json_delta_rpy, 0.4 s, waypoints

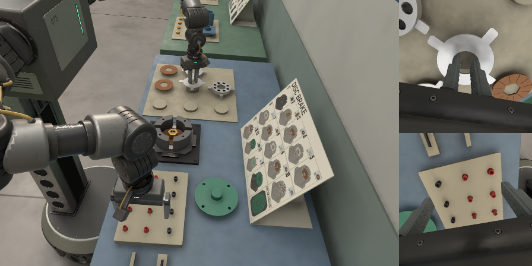R 446 -435 116, 0 0 -100, -100 -5 0, 110. L 503 286 52, 0 -1 -100, -88 -47 0, 17. Base. Camera 583 -790 769, -2 72 -70, 99 9 6

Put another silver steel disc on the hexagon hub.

{"right": {"position": {"x": -0.6, "y": -0.4, "z": 0.1}}, "left": {"position": {"x": -7.1, "y": -64.6, "z": 58.6}, "rotation": {"roll": 0.1, "pitch": 0.0, "yaw": 0.0}, "grip": 0.18}}
